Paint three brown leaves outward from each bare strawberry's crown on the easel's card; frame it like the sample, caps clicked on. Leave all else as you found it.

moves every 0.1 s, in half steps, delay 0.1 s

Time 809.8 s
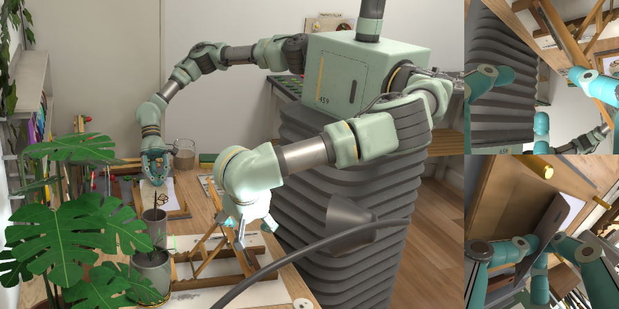C524 R452674577522570432521429433000t500489643i505499644m496499644e482592656 L517628463513575565410536477061t500539647i533481646m467481646e576564439

hold
hold
Rt500506495i480492486m519492486
Rt500486499i507507500m493507500
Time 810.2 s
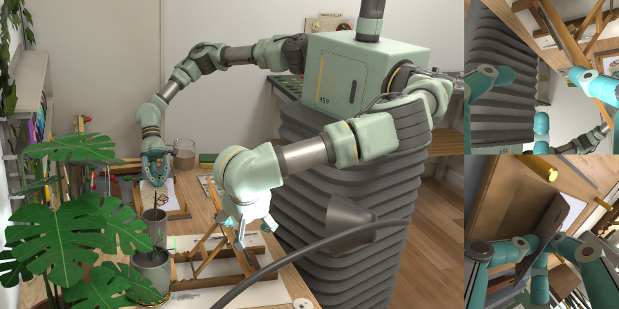C524 R452675577522570432521429433000t500489643i505499644m496499644e482592656 L517628463513575565410536477061t500539647i533481646m467481646e576564439

Rt500488497i507508500
Rt500487498i507509501m493508501
Rt500492499i511508502m489508502
Rt500499502i513508503m487508503
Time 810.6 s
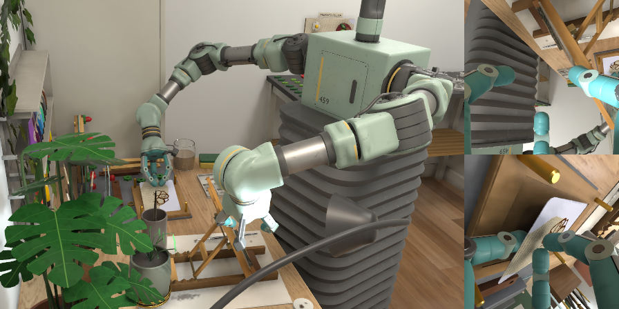C524 R452675577522570432521429433015t500477640i511506644m490505644e482592656 L517628463513575565410536477061t500539647i533481646m467481646e576564439

Rt500502502i513508502m487508502
Ri514508502m486508502
Rt500501500i514508501m486508501
Ri514508500m486508500
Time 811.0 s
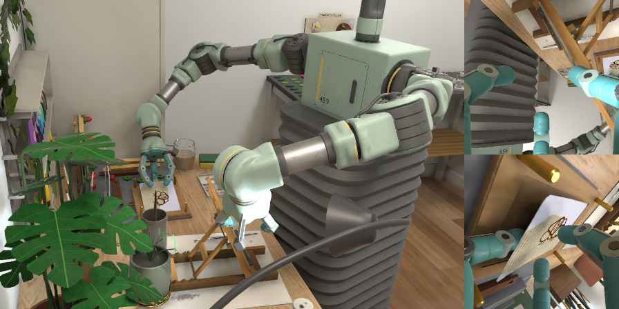C524 R452675577522570432521429433039t500476642i525515647m476514647e482592656 L517628463513575565410536477061t500539647i533481646m467481646e576564439

R503496499i513507499m486508499
hold
Rm495503500
hold
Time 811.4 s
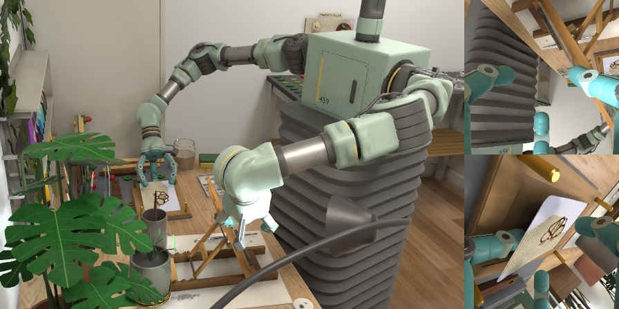C524 R452675577522570432521429433062t500476642i541523647m460523647e482592656 L517628463513575565410536477061t500539647i533481646m467481646e576564439

R503496499504500501500
R505496497515500505500
R506496494529500509500
R507496492538500512500
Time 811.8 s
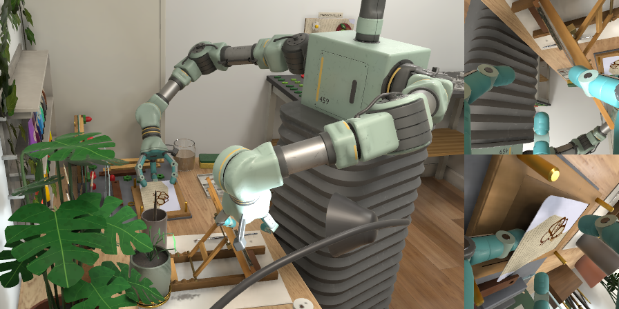C524 R452675577521572434522431431065t500476642i542524647m458524647e482591656 L517628463513575565410536477061t500539647i533481646m467481646e576564439

R506496489542500514500
R506498489542500514500
R506498489544500514500t500499500e466466449
R506500489544500514500e466472443
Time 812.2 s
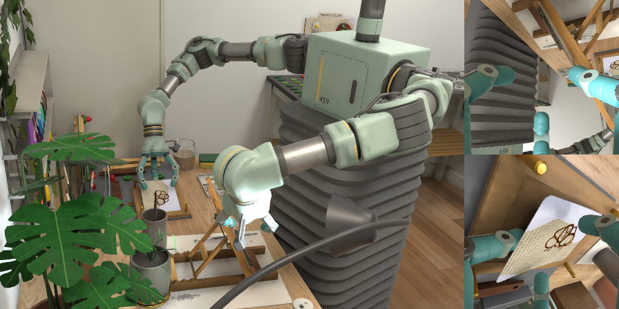C524 R452675576515587453526451417065t500475642i542524647m458524647e479586653 L517628463513575565410536477061t500539647i533481646m467481646e576564439

R505502491544500514500t500499501e465476434
R505504491544500514500e466478430
R504506493544500514500t500499501e465484419
R504506493542500514500
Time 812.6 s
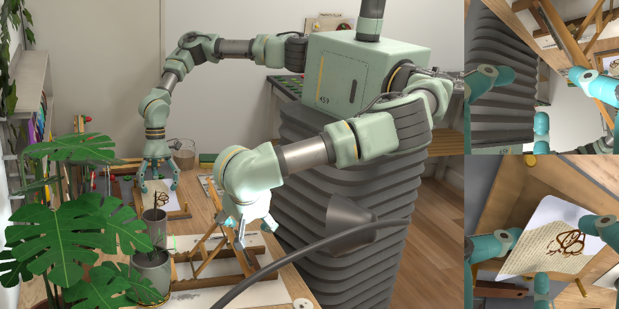C524 R452676576507597477529476407067t500473643i542524647m458524647e473581644 L517628463513575565410536477061t500539647i533481646m467481646e576564439

R504504493538500512500
R504504495532500510500t500499500
R506504496529500509500
R505504497525500506500
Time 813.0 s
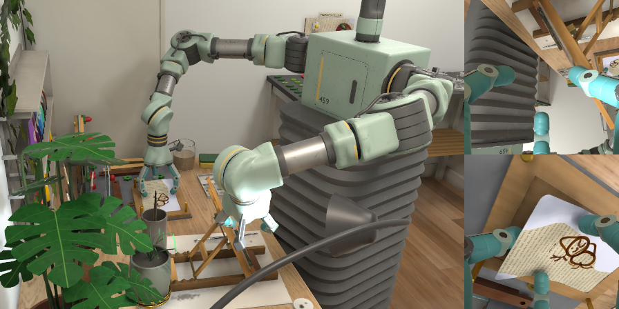C524 R452678575500600500530500405068t500472643i542524646m458524647e469579632 L517628463513575565410536477061t500539647i533481646m467481646e576564439

R504504499520500504500i499500501
R504502501514500502500t500499501m500501500
hold
Ri500501500m500503499
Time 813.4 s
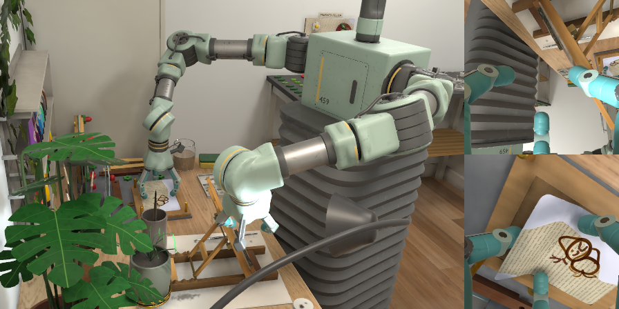C524 R453678575496599512530513405067t500472644i542524647m458523647e467578624 L517628463513574565410536477061t500539647i533481646m467481646e576564439

Ri500502500m500504499
hold
Rt500489501i501500500m500499501
R502500501499500502500t500476500m499496502
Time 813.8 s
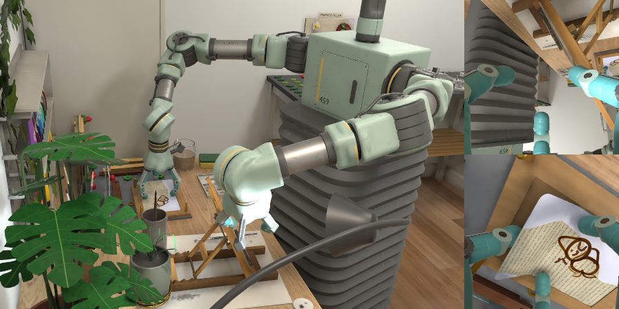C524 R453678575496599513530514406069t500470644i542525647m458526646e467578623 L517628463513574565410536477061t500539647i533481646m467481646e576564439

Rt500475500i502499500m500494503
Rt500476497i502498500m499493502
Rt500497500i501500500m498494501
Rt500509501i499500500m498496500 L501498503
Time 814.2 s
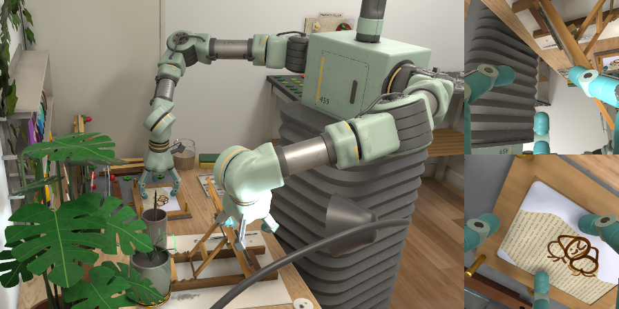C524 R452678575495599513530514406086t500443645i543524647m458523648e467578623 L518628463513574565410536477061t500539647i533481646m467481646e576564439

Rt500514501i499501500m498500498
Rm499504497
Rt500504500i499501500m499507496
Rm500505499
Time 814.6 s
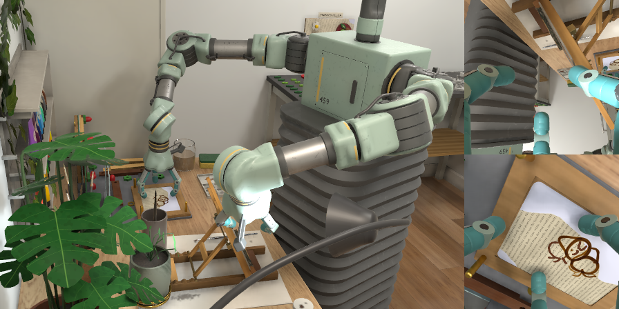C524 R452678575496599513530514405080t500453645i543524646m457521646e467578623 L517628463513574565410536477061t500539647i533481646m467481646e576564439

Ri499500501m501501501
Ri498500501
hold
Ri499499501
R502498501
R502484501i500499501
